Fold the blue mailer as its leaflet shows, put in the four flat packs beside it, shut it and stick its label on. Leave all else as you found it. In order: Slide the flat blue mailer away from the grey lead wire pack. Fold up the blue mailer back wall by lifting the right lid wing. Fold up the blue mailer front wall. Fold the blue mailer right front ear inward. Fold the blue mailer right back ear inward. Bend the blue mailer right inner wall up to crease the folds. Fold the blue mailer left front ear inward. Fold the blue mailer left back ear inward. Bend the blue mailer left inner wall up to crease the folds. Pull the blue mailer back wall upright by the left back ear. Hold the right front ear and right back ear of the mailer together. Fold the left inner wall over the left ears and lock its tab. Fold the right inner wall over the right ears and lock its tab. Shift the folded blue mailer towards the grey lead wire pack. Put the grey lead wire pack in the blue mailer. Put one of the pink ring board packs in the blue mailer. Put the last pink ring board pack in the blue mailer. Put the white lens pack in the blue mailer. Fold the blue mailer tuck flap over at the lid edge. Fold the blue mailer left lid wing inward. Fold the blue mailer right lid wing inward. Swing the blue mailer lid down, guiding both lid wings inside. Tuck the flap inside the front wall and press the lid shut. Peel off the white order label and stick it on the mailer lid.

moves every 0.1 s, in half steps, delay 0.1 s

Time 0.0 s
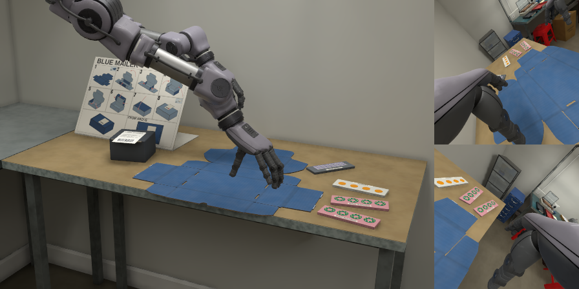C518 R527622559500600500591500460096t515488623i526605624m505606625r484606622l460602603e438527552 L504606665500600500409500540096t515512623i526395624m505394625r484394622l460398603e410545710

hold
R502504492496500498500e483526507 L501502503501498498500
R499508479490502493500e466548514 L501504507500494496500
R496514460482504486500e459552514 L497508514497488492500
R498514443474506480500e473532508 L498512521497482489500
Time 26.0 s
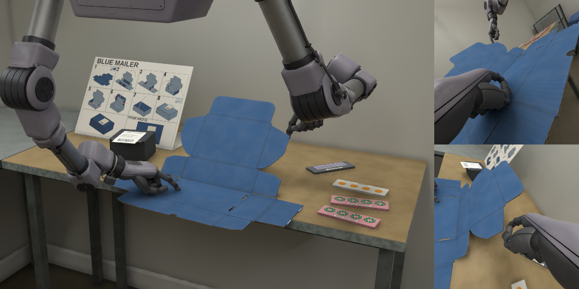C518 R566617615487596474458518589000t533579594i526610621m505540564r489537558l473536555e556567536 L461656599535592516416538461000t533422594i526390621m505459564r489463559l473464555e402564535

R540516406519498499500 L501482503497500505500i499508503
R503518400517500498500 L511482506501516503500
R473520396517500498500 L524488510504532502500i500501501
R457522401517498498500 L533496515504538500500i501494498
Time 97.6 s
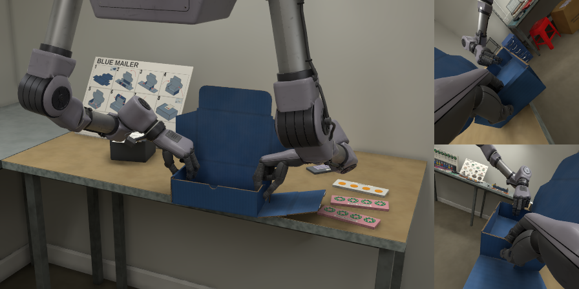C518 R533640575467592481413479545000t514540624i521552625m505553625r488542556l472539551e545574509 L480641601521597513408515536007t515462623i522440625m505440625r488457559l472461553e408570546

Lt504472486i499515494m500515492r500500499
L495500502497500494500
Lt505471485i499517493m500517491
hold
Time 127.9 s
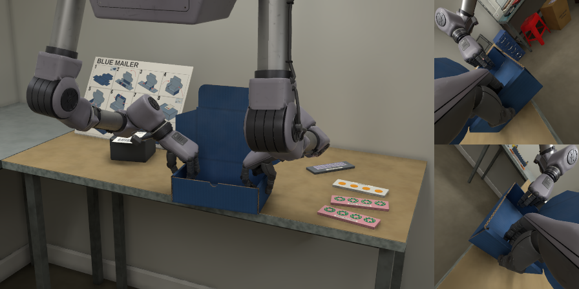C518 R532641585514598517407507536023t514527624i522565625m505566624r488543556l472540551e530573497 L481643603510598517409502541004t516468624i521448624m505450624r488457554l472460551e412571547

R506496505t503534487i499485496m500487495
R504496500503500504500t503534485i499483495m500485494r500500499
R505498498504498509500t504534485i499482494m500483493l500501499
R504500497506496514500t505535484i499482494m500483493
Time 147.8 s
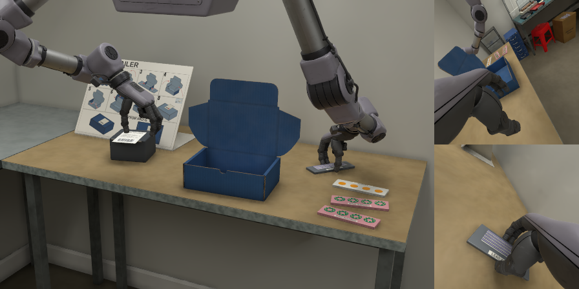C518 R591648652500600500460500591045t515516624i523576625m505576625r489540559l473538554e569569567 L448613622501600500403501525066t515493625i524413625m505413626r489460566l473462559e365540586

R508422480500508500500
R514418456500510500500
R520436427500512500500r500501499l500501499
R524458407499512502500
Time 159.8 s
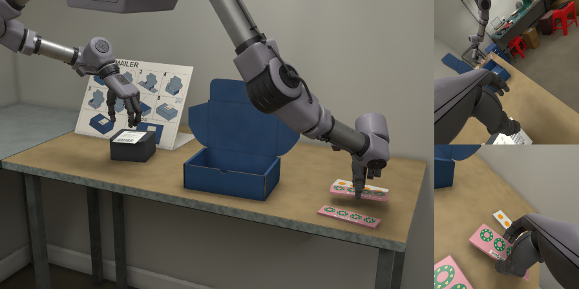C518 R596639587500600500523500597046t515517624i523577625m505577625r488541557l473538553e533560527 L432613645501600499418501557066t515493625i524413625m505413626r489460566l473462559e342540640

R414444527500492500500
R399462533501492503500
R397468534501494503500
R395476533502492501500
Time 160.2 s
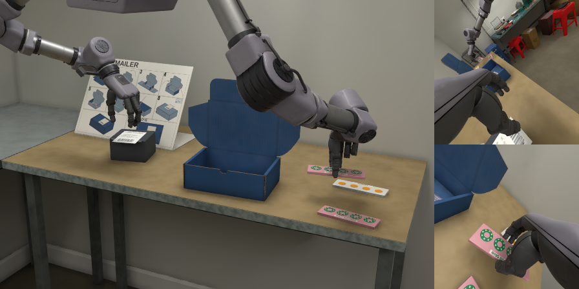C518 R579628592501600499518500598046t515517624i523577625m505577625r488542556l472539551e527555514 L431613645501600499418501557066t515493625i524413625m505413626r489460566l473462559e342540640

R393486537502492501500
R395494537501492503500
R393496541501494503500
R394498539
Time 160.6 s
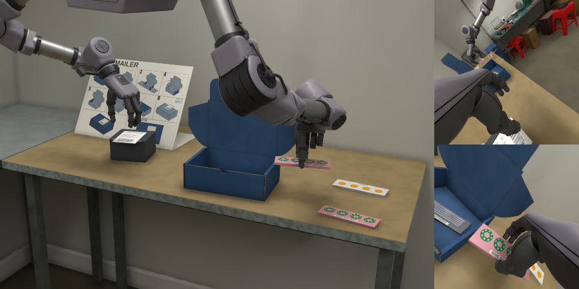C518 R558625599501600500513500599046t515517624i523577625m505577625r488542556l472539551e518556510 L432613645501600499418501557066t515493625i524413625m505413626r489460566l473462559e342540640

R394498539500496500500
R394498539
R394498539
R394502539501500503500
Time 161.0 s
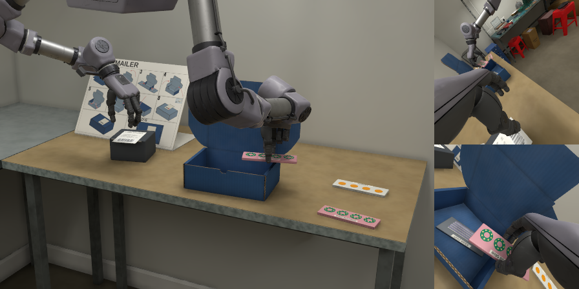C518 R539625606501600500511500599046t515517624i523577625m505577625r488542556l472539551e503562512 L431613645501600499418501557066t515493625i524413625m505413626r489460566l473462559e342540640

R400512536
R423546527
R450576519
R477584509
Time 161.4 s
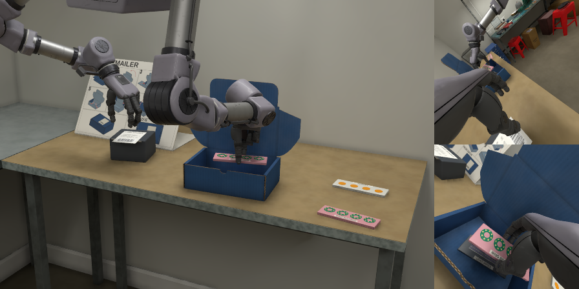C518 R518631614500600500511500599046t515517624i523577625m505577625r488542556l472539551e480567521 L431613645501600500418501557066t515493625i524413625m505413626r489460566l473462559e342540640

R495570502
R501548498
R501530498
R502516501
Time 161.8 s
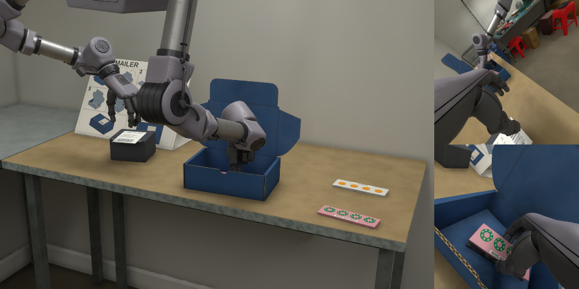C518 R516644615500600500511500599046t515517624i523577625m505577625r488542556l472539551e476569527 L432613645501600499418501557066t515493625i524413625m505413626r489460566l473462559e342540640

R502510501t501511499i500495500m500494499l500501500
R502506501t500504500i500498500m500498500
Rt500499500i500501500m500501500l500499500
Rl500499500
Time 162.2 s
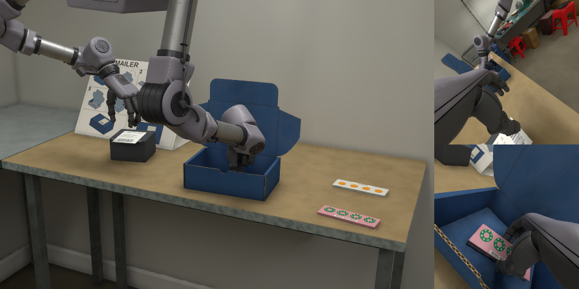C518 R516646615500600500511500599047t515516624i523577625m505577625r488542556l472540551e476569528 L431613645501600499418501557066t515493625i524413625m505413626r489460566l473462559e342540640

Ri500501500m500501500
R500500500t500499500i500501500m500501500
Rt500497500i500503500m500503500
Rt500492500i501507500m500507500r500499503l500499502
Rt500494500r500499505l500499505
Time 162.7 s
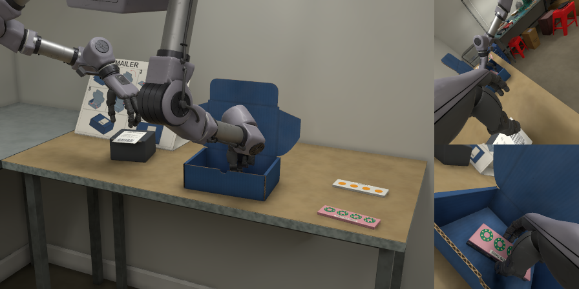C518 R516646615500600500511500599052t515513624i524580625m505580625r488542556l473539551e476569528 L432613645501600499418501557066t515493625i524413625m505413626r489460566l473462559e342540640

Ri500503500m500504500r500499505
Ri500501500r500499506l500499505
Rr500499505l500500504
Rr500499504
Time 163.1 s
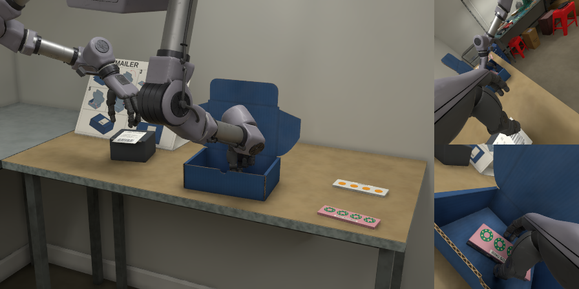C518 R516646615500600500511500599062t515508624i524585625m505585625r489541563l473537557e476569528 L431613645501600499418501557066t515493625i524413625m505413626r489460566l473462559e342540640

Rl500500502
Rr500500501
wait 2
R500474500t500498500i500502500m500502500
R501444498
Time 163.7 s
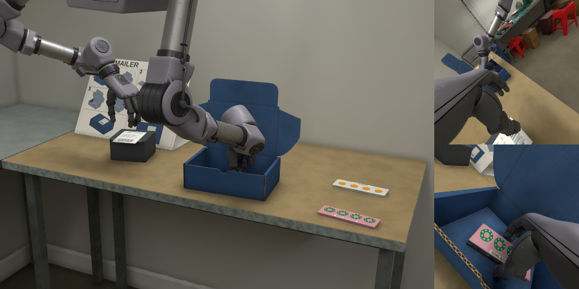C518 R516646615500600500511500599063t515508624i524585625m505585625r489540566l473537559e476569528 L431613645501600499418501557066t515493625i524413625m505413626r489460566l473462559e342540640

R505416494
R515408488
R543428470
R568460452
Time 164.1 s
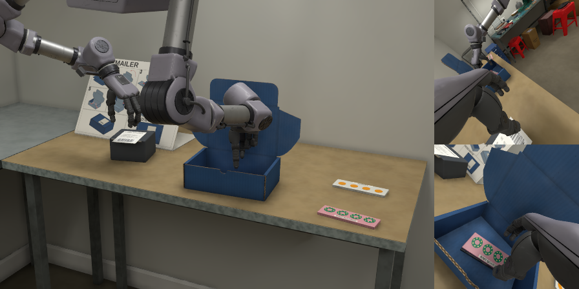C518 R518629613500600500511500599066t515506624i524587625m505587625r489540566l473537559e478567521 L431613645501600499418501557066t515493625i524413625m505413626r489460566l473462559e342540640

R585488441
R592504437
R590512436500506500500
R591512435500510500500
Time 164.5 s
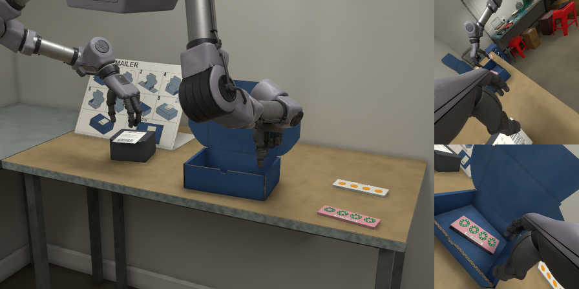C518 R535626601500600500511500599066t515506624i524587625m505587625r489540566l473537559e499560509 L431613645501600499418501557066t515493625i524413625m505413626r489460566l473462559e342540640

R588512435500512500500
R592514435499514497500
R592514435499514497500
R591512435498514499500
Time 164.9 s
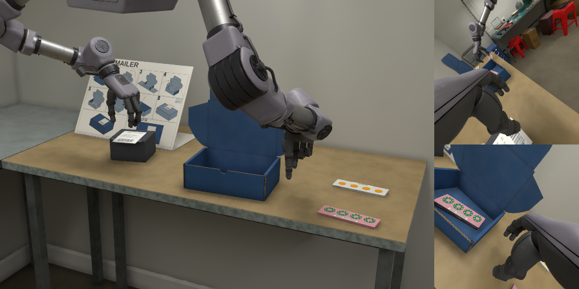C518 R554629588500600500520500598066t515506624i524587625m505587625r489540566l473537559e513551501 L431613645501600499418501557066t515493625i524413625m505413626r489460566l473462559e342540640

R588512435500514500500
R590512436501514498500
R591512435499514497500
R586512439499512497500
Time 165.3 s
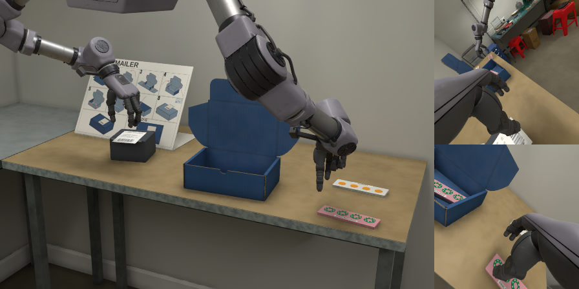C518 R573631574500600500530500595066t515506624i524587625m505587625r489540566l473537559e521545499 L431613645501600499418501557066t515493625i524413625m505413626r489460566l473462559e342540640

R569510450498512499500
R551508463500512500500
R528504481
hold
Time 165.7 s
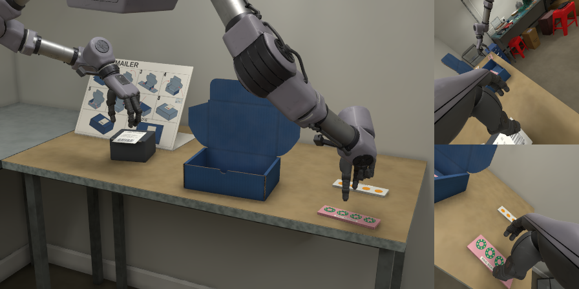C518 R586633565500600500538500593066t515506624i524587625m505587625r489540566l473537559e525544500 L432613645501600499418501557066t515493625i524413625m505413626r489460566l473462559e342540640

hold
hold
R499516502498502499500
R500530500500504500500
